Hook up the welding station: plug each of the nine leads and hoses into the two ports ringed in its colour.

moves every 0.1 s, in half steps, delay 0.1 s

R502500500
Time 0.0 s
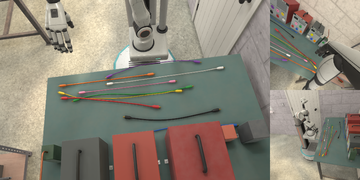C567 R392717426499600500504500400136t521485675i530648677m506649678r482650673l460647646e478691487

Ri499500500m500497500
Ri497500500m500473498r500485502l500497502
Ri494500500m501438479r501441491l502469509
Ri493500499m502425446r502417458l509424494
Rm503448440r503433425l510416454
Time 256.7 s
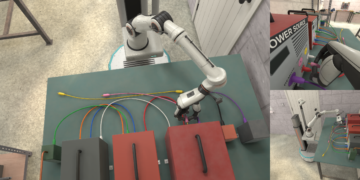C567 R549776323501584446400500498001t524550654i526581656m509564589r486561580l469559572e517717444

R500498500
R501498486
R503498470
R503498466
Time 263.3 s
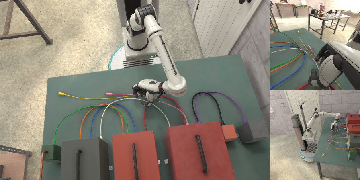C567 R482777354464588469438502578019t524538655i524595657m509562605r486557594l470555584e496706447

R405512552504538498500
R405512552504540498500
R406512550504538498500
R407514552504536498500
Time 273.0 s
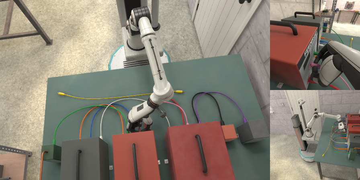C567 R485775305503584446400500495001t522550654i526580656m509564589r486561579l469560572e491706445

hold
hold
R502496496
R500496500
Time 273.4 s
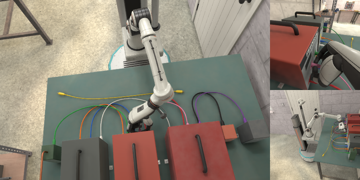C567 R485775304503584446400500495001t522550654i526580656m509564589r486561579l469560572e491707444

R498496504
R499496508
hold
hold
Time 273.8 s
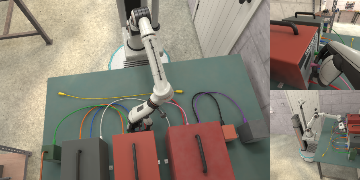C567 R485775305503584445400500494001t524550654i526580657m509564589r486561579l469560572e491706445

Rt501513494i502487493
R498494504t501505498i501496498
Rt500499500i500501500
Rt500499500
Rt500498499i500501499
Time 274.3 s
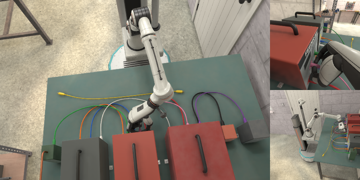C567 R485774305503584446400500494003t524548655i526581657m509564589r486561579l469560572e491706445

Rt500498499i500502499
Rt500495499i499507499m500499502r500499502l500499502
Rt500495500i499508500m500499508
Rt500498500i499506500m500497510r500497508l501497507
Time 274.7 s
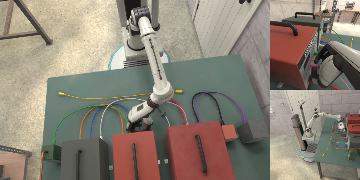C567 R485774305503584445400500494010t524544654i525586656m509563591r486561581l468559573e491706445

Rt500502500i500501500m499499510r500498505l502496506
R499486510500498500500t500497500i499505500m499500508r500496506l501498507
R500468520502494500500t500495500m500500503r500497505l500500504
R512462539504486500500m500500503l500501504
